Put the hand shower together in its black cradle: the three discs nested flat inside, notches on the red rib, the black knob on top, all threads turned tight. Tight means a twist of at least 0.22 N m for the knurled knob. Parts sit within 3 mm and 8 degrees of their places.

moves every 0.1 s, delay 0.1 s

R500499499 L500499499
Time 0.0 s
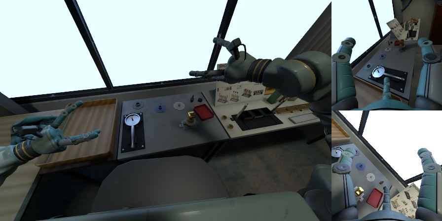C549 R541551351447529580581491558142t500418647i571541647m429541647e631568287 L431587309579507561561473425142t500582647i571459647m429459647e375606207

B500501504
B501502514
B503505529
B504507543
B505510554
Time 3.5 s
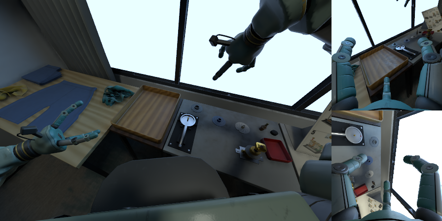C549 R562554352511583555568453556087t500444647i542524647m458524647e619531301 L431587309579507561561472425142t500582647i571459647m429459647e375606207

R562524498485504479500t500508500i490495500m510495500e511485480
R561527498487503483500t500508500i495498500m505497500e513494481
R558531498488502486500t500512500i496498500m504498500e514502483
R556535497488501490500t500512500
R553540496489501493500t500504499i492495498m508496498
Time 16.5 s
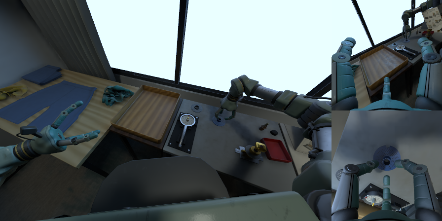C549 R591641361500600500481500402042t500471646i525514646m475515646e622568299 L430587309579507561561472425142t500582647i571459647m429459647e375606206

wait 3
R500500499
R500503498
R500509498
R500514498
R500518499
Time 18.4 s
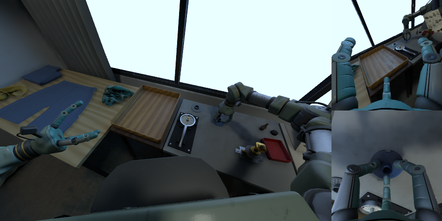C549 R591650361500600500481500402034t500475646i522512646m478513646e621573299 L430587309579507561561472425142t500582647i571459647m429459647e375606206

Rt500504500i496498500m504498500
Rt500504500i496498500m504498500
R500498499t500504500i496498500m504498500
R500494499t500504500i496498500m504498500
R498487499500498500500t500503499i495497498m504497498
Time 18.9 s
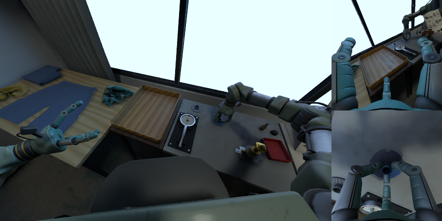C549 R591650361500600500481500402024t500480647i517510647m483510647e621573299 L430587309579507561561472425142t500582647i571459647m429459647e375606206

R490472499500494500500t500510495i486492492m513492492
R479461498500488500500t500517491i478487486m522487486
R462461497500480500500t500518490i477486485m523487485
R448471496500474500500i478487486m522488486
R436484496500470500500t500517491
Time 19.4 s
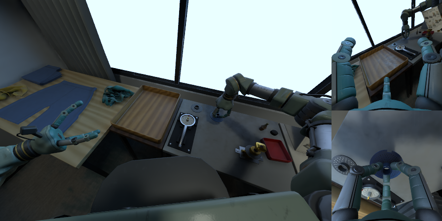C549 R581637361500600500500500400020t500482646i515509646m484509646e620567301 L430587309579507561561473425142t500582647i571459647m429459647e375606207

R432493497500469500500i479486486
R430499496500469500500
R432501496500469500500
R440503496500471500500
R451504497500474500500
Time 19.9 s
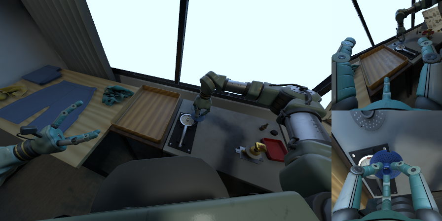C549 R549635359500600500550500413020t500482645i515509646m484509646e606565314 L431587309579507561561472425142t500582647i571459647m429459647e375606206

R468504497500482501500
R483502498500489501500
R494501499
R499500499
hold
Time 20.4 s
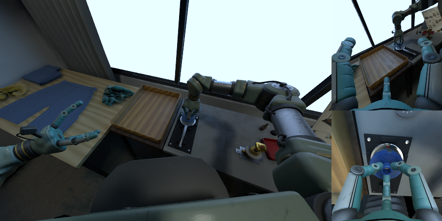C549 R537637359500600500568500427020t500482645i515509646m484509646e595566320 L431587309579507561561472425142t500582647i571459647m429459647e375606206

hold
Rm523489486
hold
hold
R502498499
hold
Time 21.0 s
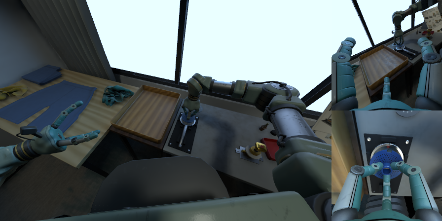C549 R537637359500600500568500427020t500482645i515509646m484509646e595566320 L431587309579507561561472425142t500582647i571459647m429459647e375606206

hold
hold
R501500499500495500500
R501502499500492500500
R500505499500493500500
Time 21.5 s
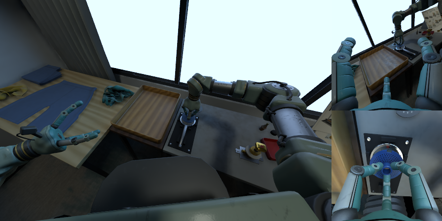C549 R538637359500600500570500429020t500482645i515509646m484509646e596566320 L431587309579507561561472425142t500582647i571459647m429459647e375606206

R500507499
R501508499
R501506499
R501504499
R500503499
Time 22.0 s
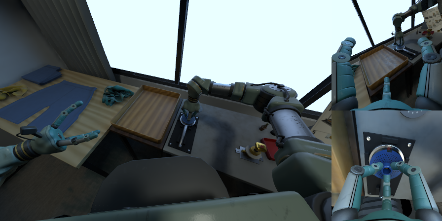C549 R537640359500600500573500432020t500482645i515509646m484509646e595568320 L431587309579507561561472425142t500582647i571459647m429459647e375606206

R501504499
R501504499
hold
hold
hold
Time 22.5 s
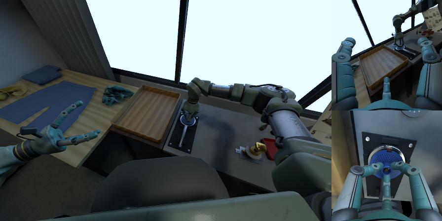C549 R538642359500600500573500432020t500482645i515509646m484509646e595569320 L431587309579507561561472425142t500582647i571459647m429459647e375606206

R500500499
R500502499
R501503499
R501502500
R501502500
R501502499
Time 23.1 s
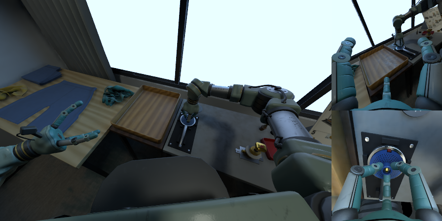C549 R537644359500600500573500432020t500482645i515509646m484509646e595570320 L431587309579507561561472425142t500582647i571459647m429459647e375606206

R501505499
R501506499
R501505499
hold
hold
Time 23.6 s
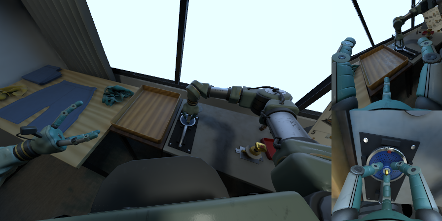C549 R537646359500600500573500432020t500482645i515509646m484509646e594571320 L431587309579507561561472425142t500582647i571459647m429459647e375606206

R501499499t500512494i483489490m517491491
Rt500504498i494496497m506497497
R501498499t500499500i501500500m499500500
Rt500498500i502501500m498501500
R500496499t500497500i502502500m498502500
R501494499501499500500t500497500i503502500m497502500
R501489500502496500500t500489500i511506500m490506500
R503485502503491500500
R507484509510478500500t500492500
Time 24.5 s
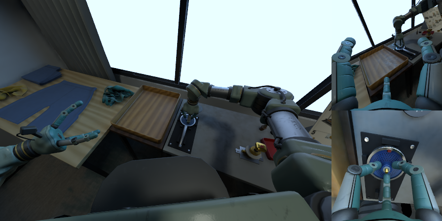C549 R538644359500600501575500433033t500475646i521512646m479512646e595570320 L431587309579507561561472425142t500582647i571459647m429459647e375606206

R514486517516465498500
R522491527520455495500m498501501
R528494537519451491500t500499501
R532498543513449487500
R532499545506449485500
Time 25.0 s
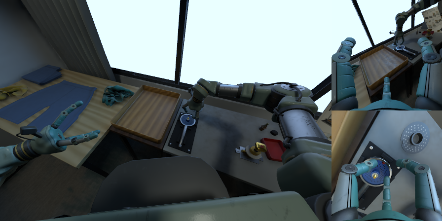C549 R545639370499597524599505485050t500467646i528516646m471517647e602564317 L431587309579507561561472425142t500582647i571459647m429459647e375606207

R527500540499453486500e487487509
R522501533494458488500e479490513
R518501526490461490500e472494515
R513501518486464493500
R508502512484466495500
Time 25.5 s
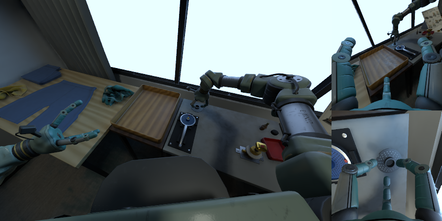C549 R557640388500598521581488557051t500467647i528516646m471517647e596559321 L431586309579507561561472425142t500582647i571459647m429459647e375605206

R504504506485472497500
R501501503489480499500
R501500500494489500500
R501499499
hold
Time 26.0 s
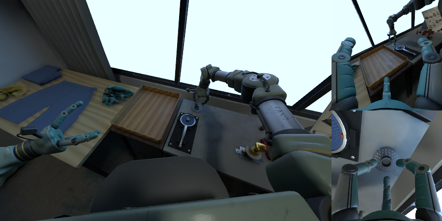C549 R559642391500600500552500585051t500467647i528516646m471517647e581561326 L431587308579507561561472425142t500582647i571459647m429459647e375606206

hold
hold
R501501498
R501504498
R502509498
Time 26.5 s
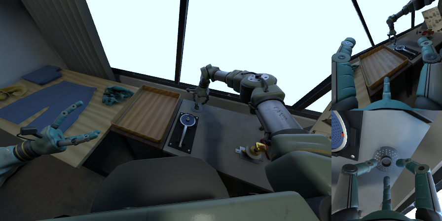C549 R559642391500600500551500586051t500467647i528516646m471517647e580562327 L431587308579507561561472425142t500582647i571459647m429459647e375606206

R502513498
R501515498
R500515498
R500512499
R501507499
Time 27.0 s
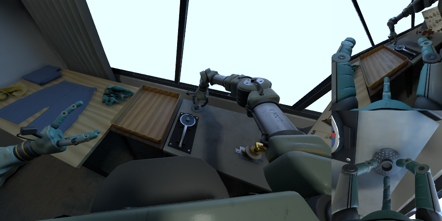C549 R559648391500600500551500586051t500467647i528516646m471517647e579566326 L431587308579507561561472425142t500582647i571459647m429459647e375606206

hold
hold
hold
hold
R501499498t500505500i497498501m504497500
R501500498t500506500i496498501m505497500
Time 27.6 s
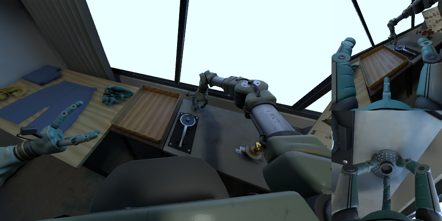C549 R560650391500600500551500586050t500467647i528516646m471517647e578567326 L431587308579507561561472425142t500582647i571459647m429459647e375606206

Rt500506500i496498500m505497500
Rt500506500i495497500m505497500
Rt500506500i495497500m505497500
Rt500506500i495497500m505497500
Rt500500499i495497500m505497500
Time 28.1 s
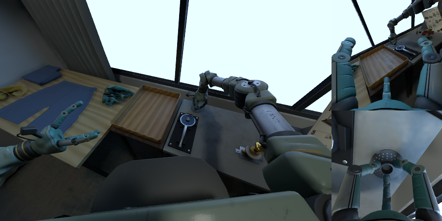C549 R560651391500600500551500586034t500476647i522513647m478512647e578568327 L431587308579507561561472425142t500582647i571459647m429459647e375606206

Rt500504498i495497498m505497498
R501496499t500512495i486492493m514492493
R500492498500502500500t500520491i478488487m522489487
R498481495500511500500t500521490i475486485m524487485
R495472490500522500500m524487486
R491467484500536500500i476485485
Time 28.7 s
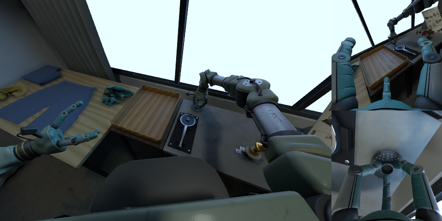C549 R559648390500600500555500583029t500479646i520512647m481510646e580565326 L431587308579507561561472425142t500582647i571459647m429459647e375606206

R487467478500546500500t500519491m524488486
R484474474499551500500
R483482473499553501500
R482491472500555501500
R482496472500557500500
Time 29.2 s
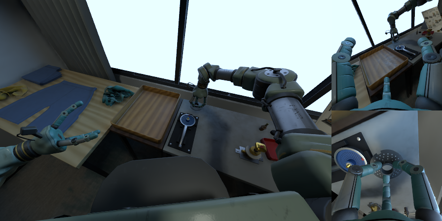C549 R553635381500600500596500526029t500479646i520512646m480510646e589555324 L431587308579507561561472425142t500582647i571459647m429459647e375606206

R481498471500557500500
R482500471499557500500
R482502471500557500500
R482503472500557500500m524489486
R484504474500554500500
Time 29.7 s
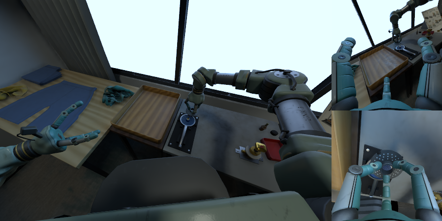C549 R544635368500600500579500438029t500479646i520512646m480510646e594556322 L431587309579507561561472425142t500582647i571459647m429459647e375606206

R487504478500550501500
R491503485500537501500
R495501491500523500500
R498500496499511500500
hold
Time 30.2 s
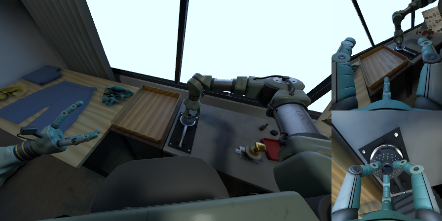C549 R538637359500600500520500402029t500479646i521512646m481510646e595561321 L431587309579507561561472425142t500582647i571459647m429459647e375606206

hold
hold
R500500499501497500500m525490486
R500502499501496500500
R500505499500496500500
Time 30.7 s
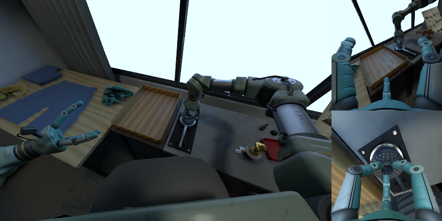C549 R537637359500600500519500402029t500479646i521512647m481511646e595561321 L431587309579507561561472425142t500582647i571459647m429459647e375606206

R500507499
R500507499
R501505499
R501504499
R501503499
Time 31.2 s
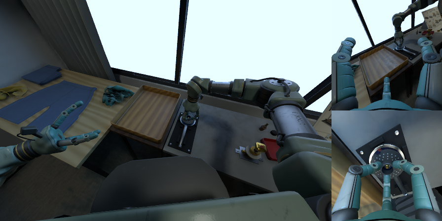C549 R537641359500600500521499402029t500479646i521512647m481511646e594563321 L431587309579507561561472425142t500582647i571459647m429459647e375606206

R501503499
R501503499
hold
hold
hold
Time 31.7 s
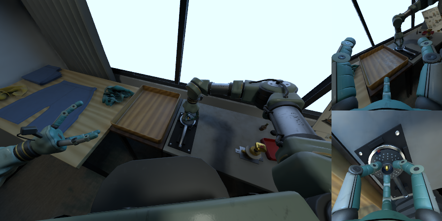C549 R537642359500600500521500402029t500479646i521512647m481511646e594564321 L431587309579507561561472425142t500582647i571459647m429459647e375606206

R500500499501502500500t500518492i474487485m523488487
R500500499501503500500
R500501499500503500500
R501501500
R501502499
R501502499
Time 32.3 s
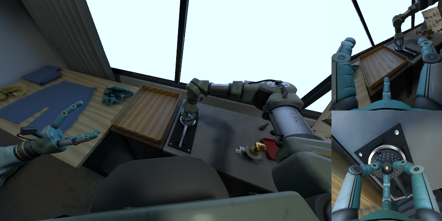C549 R537643359500600500518500402029t500479646i521512647m481511646e593565321 L431587309579507561561472425142t500582647i571459647m429459647e375606206

R501502499
R501502499
R501502499
R500503499i475485485m524489486
hold
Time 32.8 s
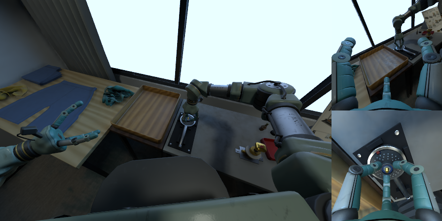C549 R537645359500600500518500402029t500479646i521512647m481511646e593566321 L431587309579507561561472425142t500582647i571459647m429459647e375606206

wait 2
R501499499t500509496i486492494m513494494
R501498499t500501500i499500500m501500500
Rt500499500i501501500m499501500
R501497499t500498500i502501500m498501500
R501493499t500497499i503501499m497501499
R501486499t500492500i506503500m494504500
